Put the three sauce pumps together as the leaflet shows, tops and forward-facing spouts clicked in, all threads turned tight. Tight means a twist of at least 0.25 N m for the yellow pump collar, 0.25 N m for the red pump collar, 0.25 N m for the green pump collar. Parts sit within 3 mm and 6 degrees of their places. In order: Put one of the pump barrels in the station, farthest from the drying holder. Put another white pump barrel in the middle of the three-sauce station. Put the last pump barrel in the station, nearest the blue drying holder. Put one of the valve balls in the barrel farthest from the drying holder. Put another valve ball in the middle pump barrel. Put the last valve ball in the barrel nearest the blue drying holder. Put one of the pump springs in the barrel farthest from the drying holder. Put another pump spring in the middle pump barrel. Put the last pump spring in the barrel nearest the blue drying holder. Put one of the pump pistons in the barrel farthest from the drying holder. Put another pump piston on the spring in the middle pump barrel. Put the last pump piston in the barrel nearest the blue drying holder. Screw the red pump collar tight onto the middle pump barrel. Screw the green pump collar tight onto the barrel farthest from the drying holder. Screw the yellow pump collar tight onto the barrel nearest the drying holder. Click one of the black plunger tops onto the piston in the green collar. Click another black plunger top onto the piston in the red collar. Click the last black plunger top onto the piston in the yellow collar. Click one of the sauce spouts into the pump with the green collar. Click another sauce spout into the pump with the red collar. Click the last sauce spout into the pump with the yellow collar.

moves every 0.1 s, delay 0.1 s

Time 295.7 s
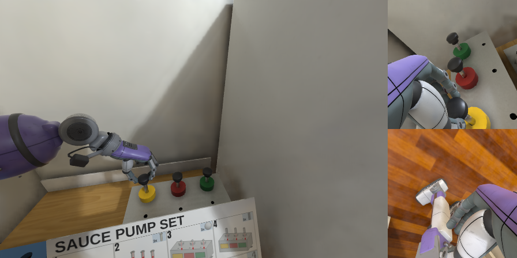C527 R548718186474551582475579444029t515525624i521569625m504569626r488570622e565599162 L463586327501600500410501457028t515476624i524433625m506433625r489457555e385539269

L500504500
L500505500
L500504500
L500503500
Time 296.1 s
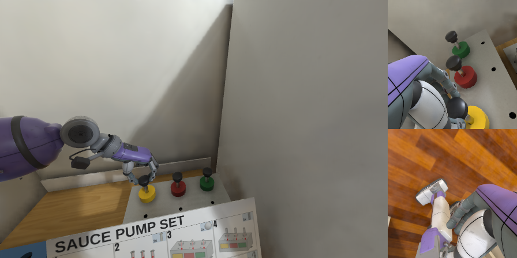C527 R548718186474551582475579444029t515525624i521569625m504569626r488570622e565599162 L463587327501600500410501457028t515476624i524433625m506433625r489457555e385539269

hold
hold
Lt504479495i498512497
hold
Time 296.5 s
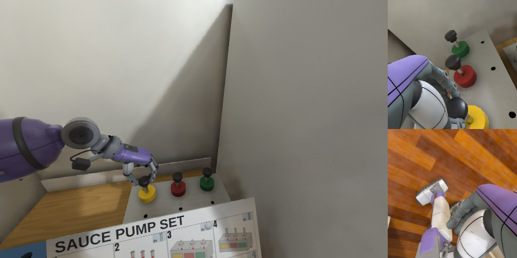C527 R548718186474551582475579444029t515525624i521569625m504569626r488570622e565599162 L463588327501600500410501457028t515476624i524433625m506433625r489457555e385540269

L500501500
L500503500
L500505500
L500505500t502479494m500509497
